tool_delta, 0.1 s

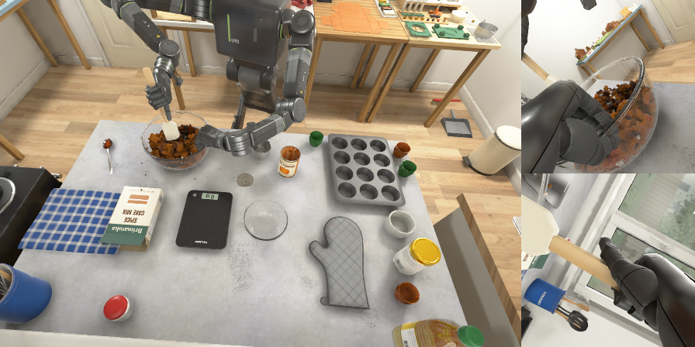R -352 581 650, -70 27 -67, 70 4 -71, 0, tips 64 97 77, 23 43 57, 5 44 53, -12 42 46, -29 40 44. L -175 762 673, -34 91 24, 74 42 -53, 0, tips 15 -39 124, 18 -54 125, 2 -49 125, -13 -48 123, -28 -50 109. Base. Camera 865, 3 82 57, 100 -4 0

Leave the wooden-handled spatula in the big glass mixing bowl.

R524460520515521515500t500498502i501502499m500502500r500501500l500500499 L499498500500500500500t499466482i501521490m503514491r501502499l501502499
